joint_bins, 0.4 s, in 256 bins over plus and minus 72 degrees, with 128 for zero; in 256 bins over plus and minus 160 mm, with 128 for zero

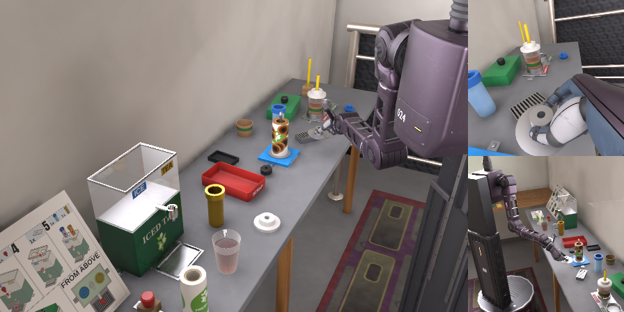R joints -8 5 90 81 7 -29 64, 43 -647 103, 51 -54 -67, -73 -69 0, 16, tips 13 19 104, 13 58 105, 5 38 53, -8 35 47, -18 35 43. Torso joints 763. Base. Camera 587 699 845, -14 -85 -51, -98 18 -2

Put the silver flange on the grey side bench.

134 133 133 101 121 149 129 2 128 128 128 128 128 128 128 128 128 128 128 128 128 128 128 128 128 128 128
